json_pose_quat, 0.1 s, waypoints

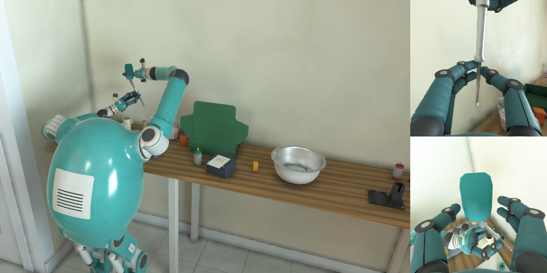R 619 178 401, 42 88 -23, 88 -45 -12, 67, tips 0 -42 146, 12 42 146, -12 42 146. L 652 161 262, 70 -60 38, -63 -77 -7, 3, tips 0 11 145, 12 -9 146, -12 -9 146. Base. Camera -1167 -846 1027, 85 27 -45, 32 -95 3
{"right": {"position": [0.619, 0.178, 0.401], "rotation": [0.363, -0.688, -0.378, -0.502], "gripper": 0.067, "thumb": [0.000, -0.042, 0.146], "index": [0.012, 0.042, 0.146], "middle": [-0.012, 0.042, 0.146]}, "left": {"position": [0.652, 0.161, 0.262], "rotation": [0.259, 0.514, -0.213, 0.790], "gripper": 0.003, "thumb": [0.000, 0.011, 0.145], "index": [0.012, -0.009, 0.146], "middle": [-0.012, -0.009, 0.146]}, "base": [0.000, 0.000, 0.000]}

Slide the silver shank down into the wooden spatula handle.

{"right": {"position": [0.620, 0.181, 0.400], "rotation": [0.361, -0.687, -0.381, -0.503], "thumb": [0.000, -0.043, 0.146], "index": [0.012, 0.042, 0.147], "middle": [-0.012, 0.043, 0.146]}, "left": {"gripper": 0.000, "thumb": [0.000, -0.001, 0.140], "index": [0.012, -0.001, 0.144], "middle": [-0.012, -0.002, 0.143]}}
